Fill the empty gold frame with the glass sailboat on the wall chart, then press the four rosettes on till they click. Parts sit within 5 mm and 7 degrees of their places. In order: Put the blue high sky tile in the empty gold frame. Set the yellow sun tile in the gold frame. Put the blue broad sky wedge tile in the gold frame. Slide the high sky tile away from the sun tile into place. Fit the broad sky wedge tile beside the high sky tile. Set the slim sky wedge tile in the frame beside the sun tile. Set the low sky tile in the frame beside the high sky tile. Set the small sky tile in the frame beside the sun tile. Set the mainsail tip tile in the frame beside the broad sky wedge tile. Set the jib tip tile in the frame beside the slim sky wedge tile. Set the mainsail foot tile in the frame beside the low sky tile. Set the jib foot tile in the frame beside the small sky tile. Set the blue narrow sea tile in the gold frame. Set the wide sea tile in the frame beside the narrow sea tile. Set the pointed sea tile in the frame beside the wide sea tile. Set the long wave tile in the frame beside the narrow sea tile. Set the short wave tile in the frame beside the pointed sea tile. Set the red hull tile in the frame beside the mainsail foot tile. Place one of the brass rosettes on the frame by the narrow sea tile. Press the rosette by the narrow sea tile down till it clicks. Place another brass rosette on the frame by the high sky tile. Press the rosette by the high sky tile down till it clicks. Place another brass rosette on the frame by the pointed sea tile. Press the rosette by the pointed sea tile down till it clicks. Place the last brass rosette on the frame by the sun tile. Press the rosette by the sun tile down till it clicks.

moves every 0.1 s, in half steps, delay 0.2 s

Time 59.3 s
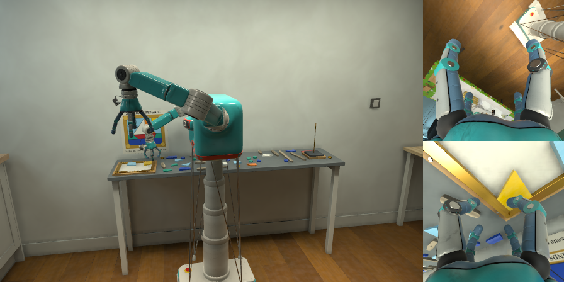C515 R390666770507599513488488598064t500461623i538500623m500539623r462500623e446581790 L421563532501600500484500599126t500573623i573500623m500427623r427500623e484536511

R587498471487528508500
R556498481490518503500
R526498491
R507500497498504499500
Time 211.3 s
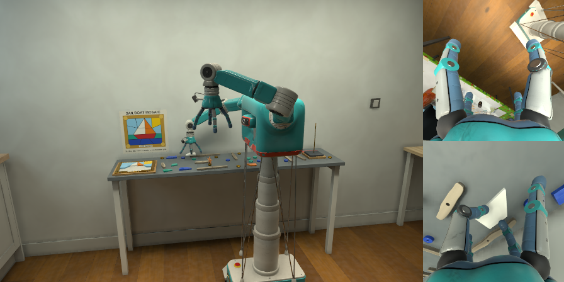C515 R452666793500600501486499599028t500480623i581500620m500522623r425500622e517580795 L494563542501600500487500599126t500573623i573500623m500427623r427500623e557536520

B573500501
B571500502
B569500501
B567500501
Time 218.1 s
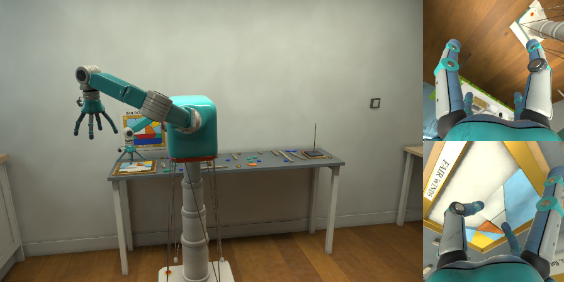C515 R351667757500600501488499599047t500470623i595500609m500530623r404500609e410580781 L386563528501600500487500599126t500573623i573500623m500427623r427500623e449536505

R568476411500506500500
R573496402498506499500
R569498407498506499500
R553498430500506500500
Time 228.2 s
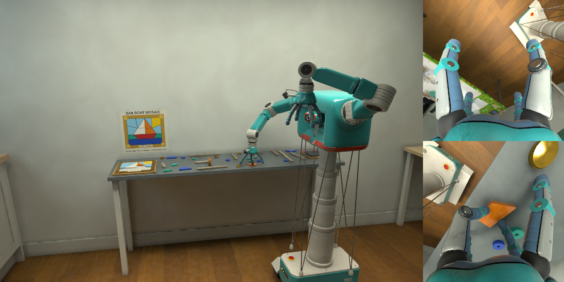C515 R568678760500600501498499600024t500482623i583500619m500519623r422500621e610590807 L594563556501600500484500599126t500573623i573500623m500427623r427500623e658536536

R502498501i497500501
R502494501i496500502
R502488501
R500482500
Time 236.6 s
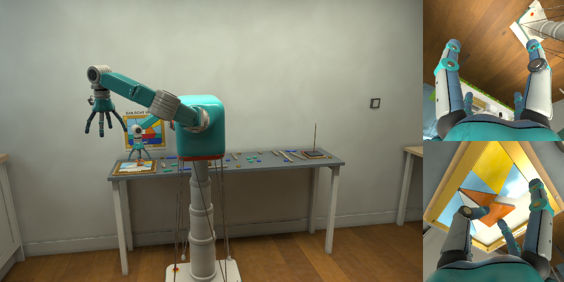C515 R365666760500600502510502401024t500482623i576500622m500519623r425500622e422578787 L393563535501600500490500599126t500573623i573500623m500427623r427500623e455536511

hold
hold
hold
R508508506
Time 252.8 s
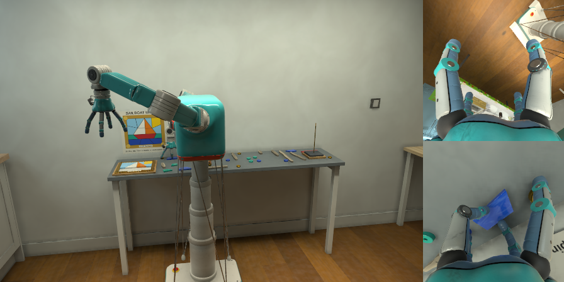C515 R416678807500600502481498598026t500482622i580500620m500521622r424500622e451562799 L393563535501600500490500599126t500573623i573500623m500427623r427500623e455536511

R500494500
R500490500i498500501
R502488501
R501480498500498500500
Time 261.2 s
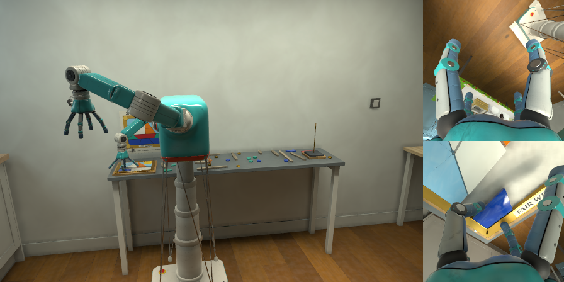C515 R342675737500600501513501401043t500472623i596500609m500528623r405500609e391586777 L375563531501600500487500599126t500573623i573500623m500427623r427500623e438536508

R503492500
R506484502
R522468504
R548450505500498500500
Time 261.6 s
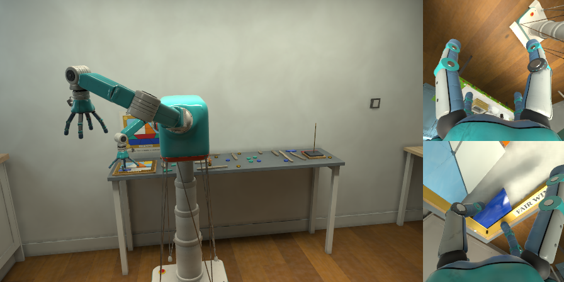C515 R343674737500600501513501401043t500472623i596500608m500528623r404500608e391586777 L375563531501600500487500599126t500573623i573500623m500427623r427500623e438536508

R579452507500496500500
R604474513500494500500
R616492514498494499500
R612498512498494499500
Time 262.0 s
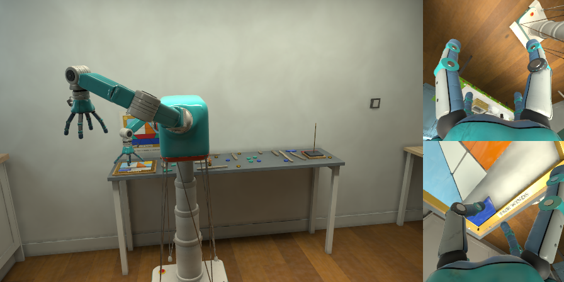C515 R355666738500600501515501401043t500472623i596500608m500528623r404500608e397579783 L375563531501600500487500599126t500573623i573500623m500427623r427500623e438536508

R595500509
R564500507500496500500
R538498505
hold
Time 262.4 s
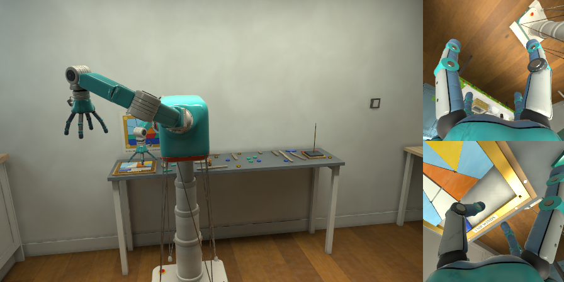C515 R378666741500600501519501402043t500472623i596500608m500528623r404500608e410572791 L375563531501600500487500599126t500573623i573500623m500427623r427500623e438536508

R503498500
hold
hold
B497500500
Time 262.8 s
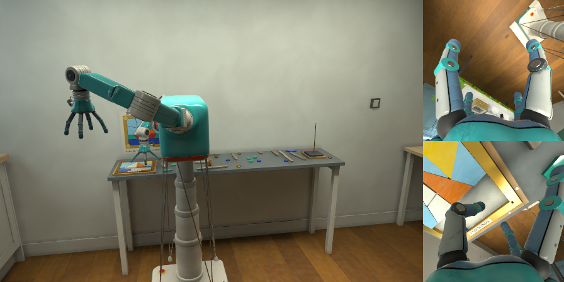C515 R380666741500600501520501402043t500472623i596500608m500528623r404500608e411571791 L375563531501600500487500599126t500573623i573500623m500427623r427500623e438536508

B489500500
B477500500
B465500500
B455500500
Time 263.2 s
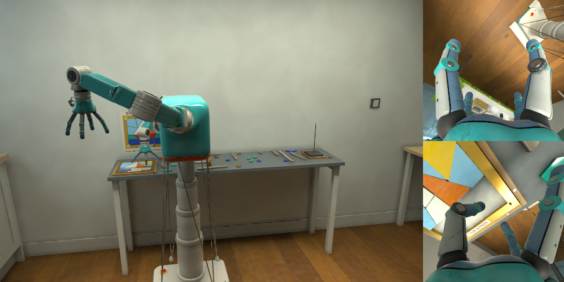C515 R384666742500600501520501402043t500472623i596500608m500528623r404500608e416571792 L379564531502600500487500599126t500573623i573500623m500427623r427500623e443536509

B447500501
B440500501
B436500501
B435500501
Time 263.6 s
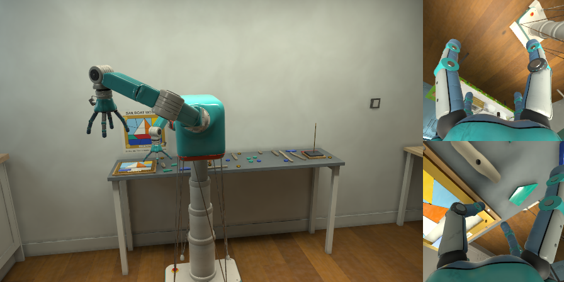C515 R403666744500600501520501402043t500472623i596500608m500528623r404500608e431571794 L399563534501600500487500599126t500573623i573500623m500427623r427500623e459536511

B436500501
B440500501
B447500502
B456500502
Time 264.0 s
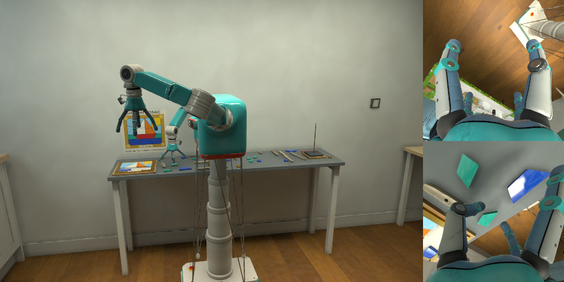C515 R430666748500600501520501402043t500472623i596500608m500528623r404500608e458571797 L426563537501600500487500599126t500573623i573500623m500427623r427500623e486536514

B466500502
B478500501
hold
hold
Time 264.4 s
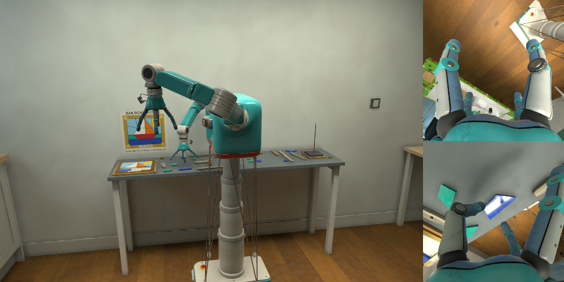C515 R447666750499600501520501402043t500472623i596500608m500528623r404500608e477571800 L444563540501600500487500599126t500573623i573500623m500427623r427500623e505536517

hold
hold
hold
hold
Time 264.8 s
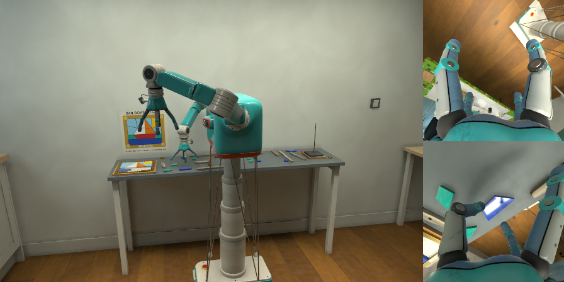C515 R448666750500600501520501402043t500472623i596500608m500528623r404500608e479571800 L444564539501600500487500599126t500573623i573500623m500427623r427500623e507536517

hold
hold
hold
hold
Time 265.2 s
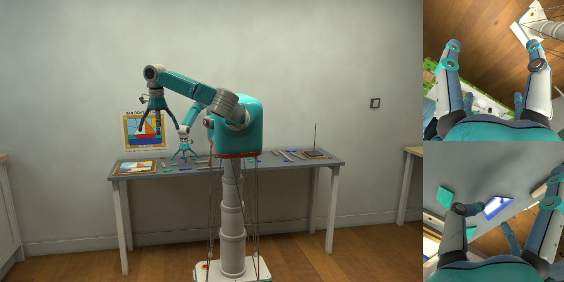C515 R447666750500600501520501402043t500472623i596500608m500528623r404500608e479571800 L444563539501600500487500599126t500573623i573500623m500427623r427500623e507536517

hold
hold
hold
hold
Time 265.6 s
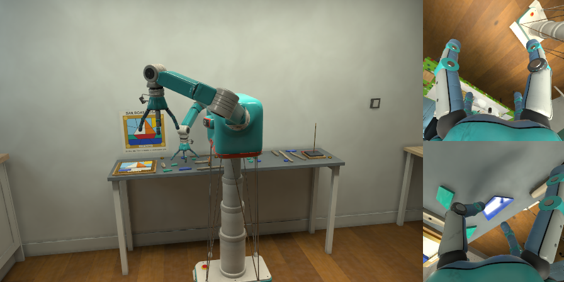C515 R448666750500600501520501402043t500472623i596500608m500528623r404500608e479571800 L444563540501600500487500599126t500573623i573500623m500427623r427500623e507536517

hold
hold
hold
R503498500
hold
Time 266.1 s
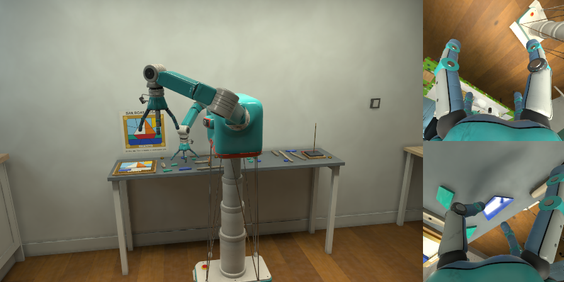C515 R448666750500600501520501402043t500472623i596500608m500528623r404500608e479571800 L444563539501600500487500599126t500573623i573500623m500427623r427500623e507536517

hold
R502498501
hold
R498504496t500499500m500501500
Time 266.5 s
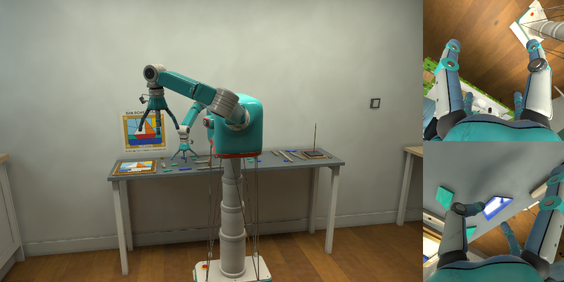C515 R448666750500600501520501402043t500472623i596500608m500528623r404500608e479571800 L444563540501600500487500599126t500573623i573500623m500427623r427500623e507536517

R492514487
R493530485
R497546493
R500550500
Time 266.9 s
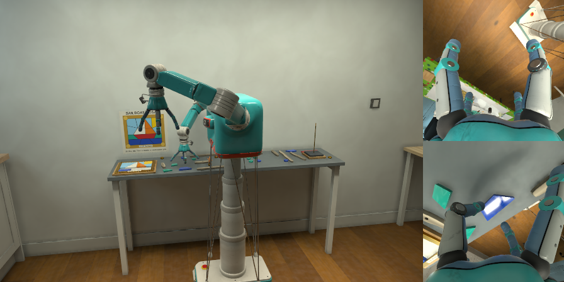C515 R447670748500600501520501402045t500471623i596500608m500529623r404500608e477575799 L444563539501600500487500599126t500573623i573500623m500427623r427500623e507536517

R502538501
R503520500
R501506498
R500500500
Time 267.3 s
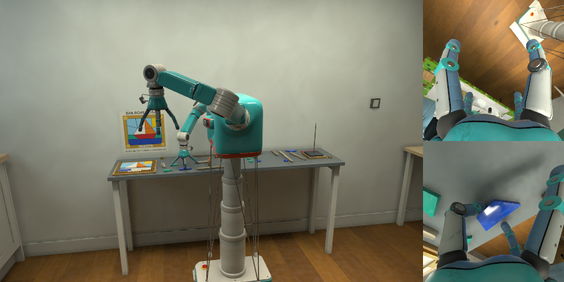C515 R446678748500600501520501402045t500471623i596500608m500529623r404500608e476581797 L444563540501600500487500599126t500573623i573500623m500427623r427500623e507536517

hold
hold
hold
Rt500505500m500494500
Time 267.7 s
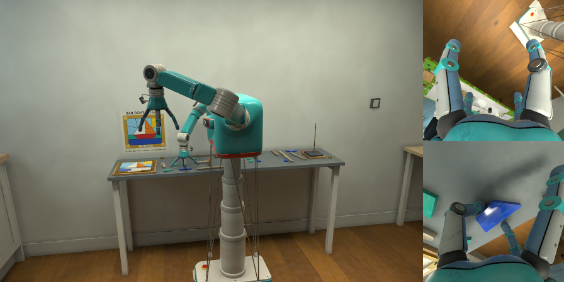C515 R446679748500600501520501402045t500471623i596500608m500529623r404500608e476582797 L444563540501600500487500599126t500573623i573500623m500427623r427500623e507536517

hold
Rt500505500
Rt500505500m500494500
Rt500505500m500494500
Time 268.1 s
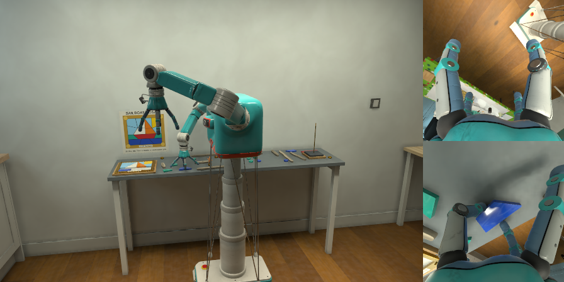C515 R446679748500600501520501402037t500475623i596500608m500525624r404500608e476582797 L444563540501600500487500599126t500573623i573500623m500427623r427500623e507536517

Rt500505500m500499499
Rt500503498i499500501m500493497r501500501
Rt500505497i496500503m500490495r503500503
Ri495500504m500490496r504500503
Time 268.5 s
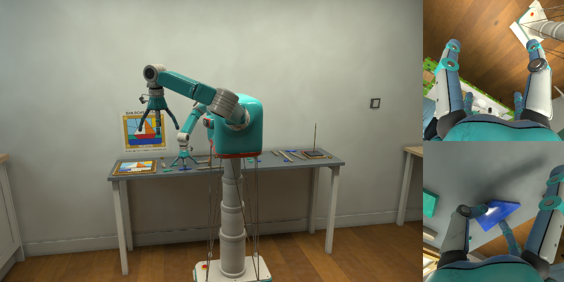C515 R446678748500600501520501402030t500479623i596500608m500523623r404500608e476582797 L444563540501600500487500599126t500573623i573500623m500427623r427500623e507536517

Rt500505498i495500504m500491497r505500504
Rt500506498i496500503m500490496r505500504
Rt500507497i495500504m500488495r505500504
Rt500508497i494500504m500487495r505500504
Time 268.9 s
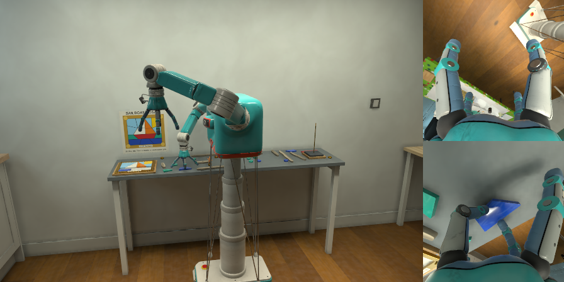C515 R446678748500600501520501402026t500480622i591500613m500520622r409500613e476582797 L444563540501600500487500599126t500573623i573500623m500427623r427500623e507536517

Rt500509496i494500504m500486494r506500504
Rt500510496i494500504m500485493r506500504
Ri494500503m500484493r506500503
Ri494500503r506500503
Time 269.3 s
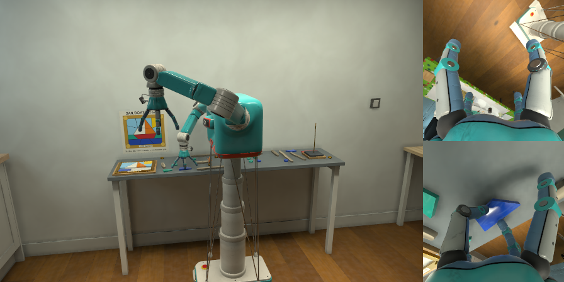C515 R446678748500600501520501402026t500480622i585500616m500519622r414500617e476582797 L444563539501600500487500599126t500573623i573500623m500427623r427500623e507536517

Ri494500503r505500503
Rr505500503
hold
Ri497500501r502500501
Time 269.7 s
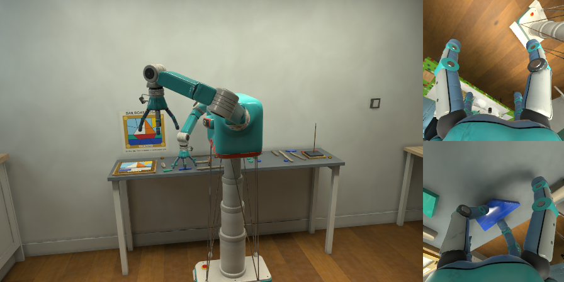C515 R446678748500600501520501402026t500480623i578500620m500519623r421500621e476582797 L444563540501600500487500599126t500573623i573500623m500427623r427500623e507536517

hold
hold
R502496501
R502492501
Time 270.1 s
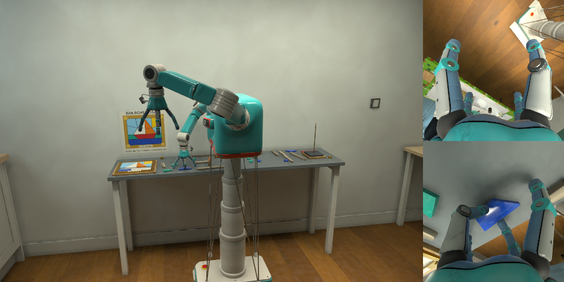C515 R446678748500600501520501402026t500480623i575500621m500519623r423500622e476582797 L444563540501600500487500599126t500573623i573500623m500427623r427500623e507536517

R500486500
R496476499
R480450498
R455428497500502500500 L503498500
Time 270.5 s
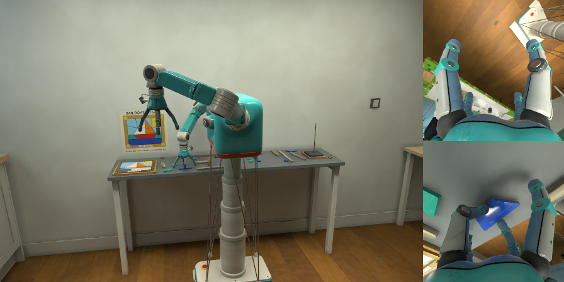C515 R446677748500600501520501402026t500480623i575500621m500519623r423500622e476581798 L444563540501600500487500599126t500573623i573500623m500427623r427500623e507536517

R422444496500504500500
R393478495500508500500
R381496494500508500500 L499498502
R386500495500508500500
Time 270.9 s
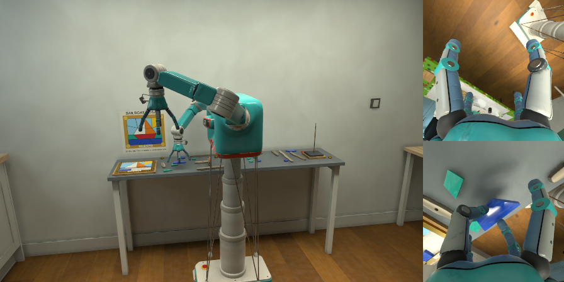C515 R431666747500600501517501401026t500480623i575500621m500519623r423500622e470577795 L445563539501600500487500599126t500573623i573500623m500427623r427500623e507536517

R415498495500506500500
R445498498502504501500
R476498500 L506496499
hold
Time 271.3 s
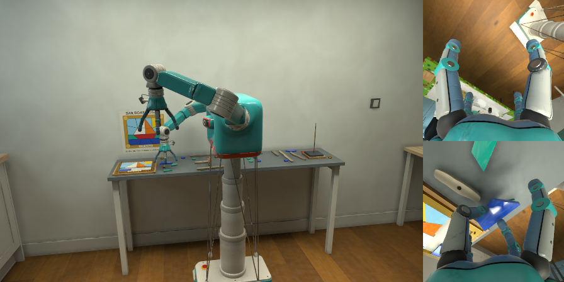C515 R412666746500600501512501401026t500480623i575500621m500519623r423500622e461582788 L444563540501600500487500599126t500573623i573500623m500427623r427500623e507536517

R500496500
R501496498499500502500
hold
hold
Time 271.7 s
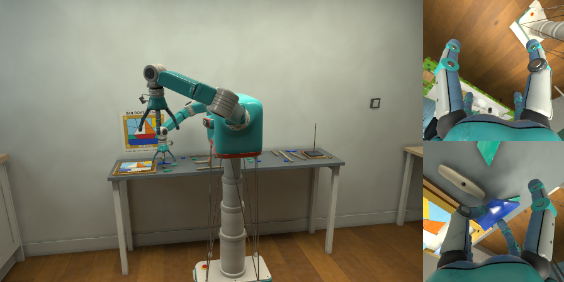C515 R411666746500600501512501401026t500480623i575500621m500519623r423500622e461582788 L444563540501600500487500599126t500573623i573500623m500427623r427500623e507536517

R503498502 L500498500
B507500501
B520500501
B534500501
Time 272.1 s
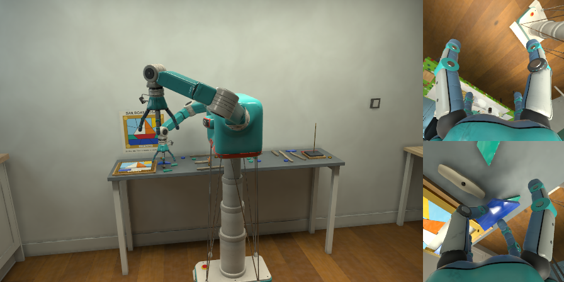C515 R411666746500600501512501401026t500480623i575500621m500519623r423500622e461582788 L444563539501600500487500599126t500573623i573500623m500427623r427500623e507536517

L488502499 B545500501
B553500500
B559500500
B561500500
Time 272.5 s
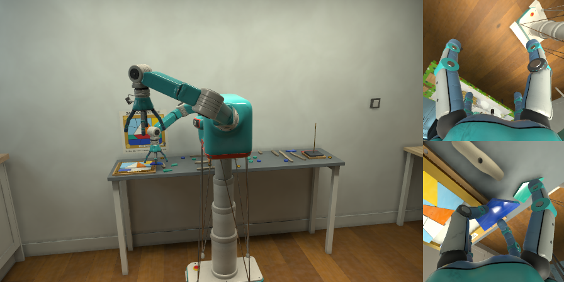C515 R394666744500600501512501401026t500480623i575500621m500519623r423500622e448582786 L428564537501600500487500599126t500573623i573500623m500427623r427500623e494536515

B558500500
B552500500
B542500500
B529500500
